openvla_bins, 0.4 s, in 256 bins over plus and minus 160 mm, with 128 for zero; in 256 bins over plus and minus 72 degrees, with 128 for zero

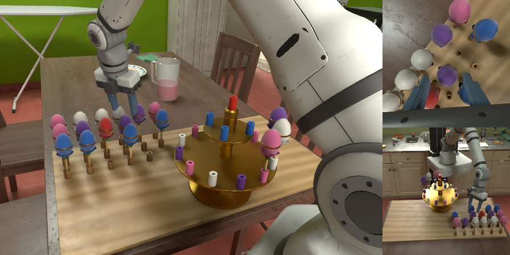R -191 -56 809, 2 74 68, 93 23 -28, 52. Base. Camera 535, 7 -87 -49

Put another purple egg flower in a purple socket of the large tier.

126 133 131 128 128 128 122 128 128 128
